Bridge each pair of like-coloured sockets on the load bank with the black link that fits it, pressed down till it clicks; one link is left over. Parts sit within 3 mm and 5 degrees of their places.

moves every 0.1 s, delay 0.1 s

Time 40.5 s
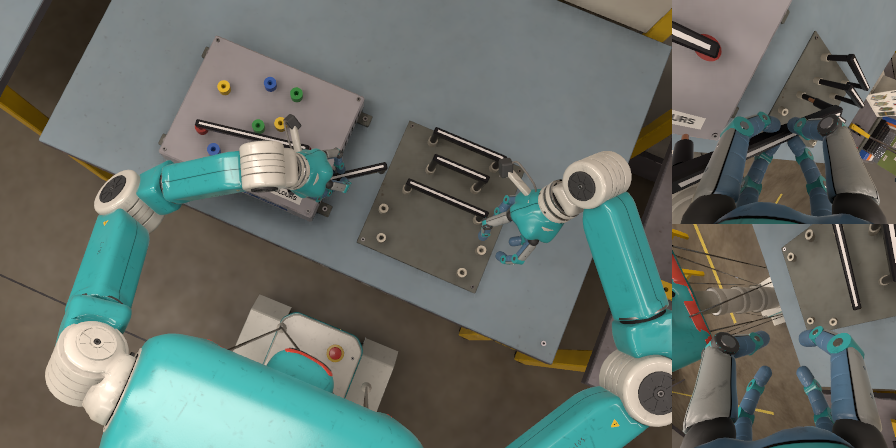C581 R562778290457587476590542491045t500471623i529500623m500529623r472500623e601746233 L494803322553584514540461583015t500514621i514500622m500486622r485500622e405797306

L456494530500481500500
L457494530501481500500i462500466r539500463
L457495531501482500500
L457497531500482500500
L458500529500482500500
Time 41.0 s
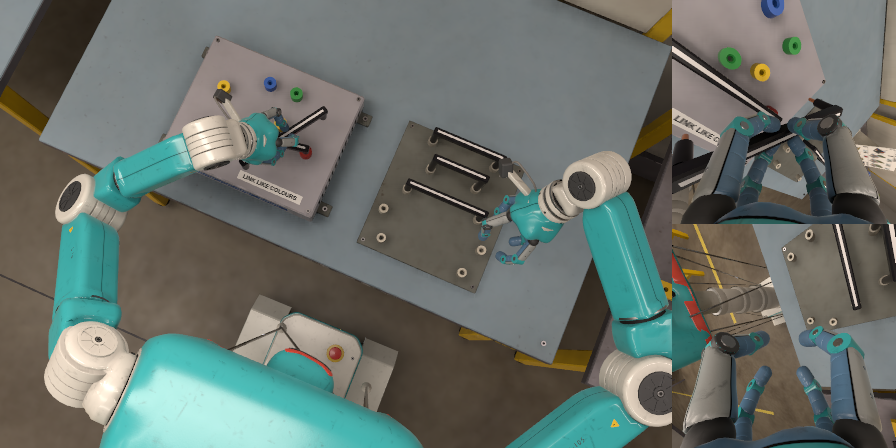C581 R562778290457587476590542491045t500471623i529500623m500529623r472500623e601746233 L470800340545583532509460591015t500514621i514500622m500486622r485500622e389797304

L461502527500483500500e482502492
L470506521501486500500
L480509514501491500500
L490505506500495500500
hold
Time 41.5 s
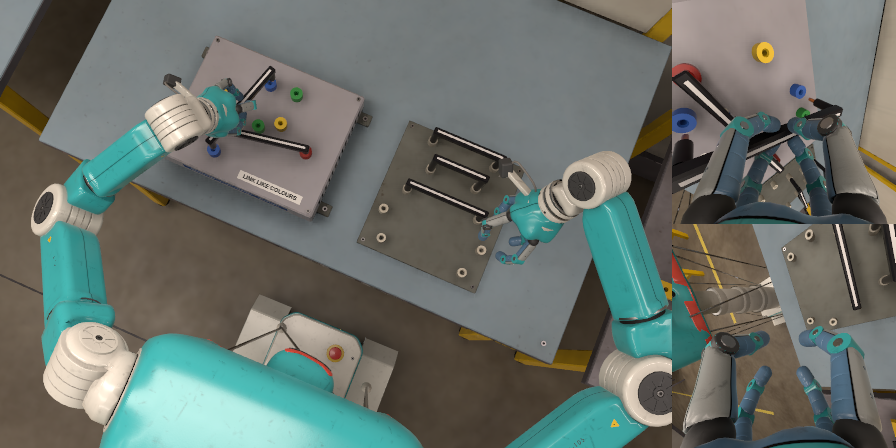C581 R562778290457587476590542491045t500471623i529500623m500529623r472500623e601746233 L452803354535583543484460590015t500514621i514500622m500486622r485500622e380797301

L500498499
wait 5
L500498499
Li462500467r539500462
hold
L500498499
L500500499500501499500
L499504499498502498500
